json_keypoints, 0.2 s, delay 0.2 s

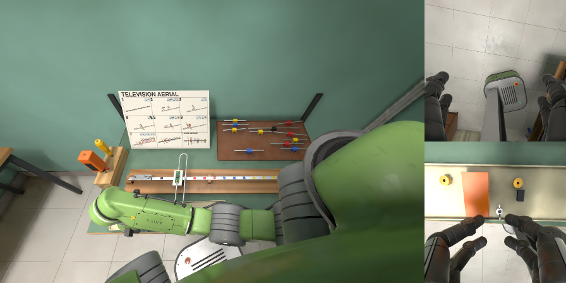R 294 162 64, -3 1 -100, -35 -94 0, 27, tips 18 -22 146, 18 21 147, -18 21 146, -18 -21 147. L 19 541 134, 0 0 -100, 96 -28 0, 126, tips 18 74 147, 18 -74 147, -18 -74 147, -18 74 147. Base. Head -25 55. Camera 95 -29 757, 52 -24 -82, -42 -91 0
{"right": {"points": [298.0, 160.6, 183.8, 302.4, 184.2, 63.8, 286.0, 139.7, 63.9], "thumb": [18.2, -22.1, 146.3], "index": [18.4, 21.3, 146.5], "middle": [-18.4, 21.1, 146.2], "ring": [-18.4, -20.8, 146.6]}, "left": {"points": [18.7, 540.6, 254.4, 88.8, 520.4, 134.3, -51.4, 561.5, 134.4], "thumb": [18.4, 74.0, 146.6], "index": [18.4, -74.1, 146.5], "middle": [-18.4, -74.1, 146.5], "ring": [-18.4, 74.1, 146.5]}, "base": [0.0, 0.0, 0.000], "head": [-0.436, 0.961]}

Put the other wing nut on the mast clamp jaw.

{"right": {"points": [353.8, 168.7, 178.0, 367.3, 201.4, 58.0, 340.2, 136.1, 58.0], "thumb": [18.2, -33.4, 146.3], "index": [18.4, 33.9, 146.5], "middle": [-18.4, 33.7, 146.2], "ring": [-18.4, -33.8, 146.5]}, "left": {"points": [19.3, 541.0, 254.1, 89.4, 520.8, 134.0, -50.8, 561.9, 134.2]}}
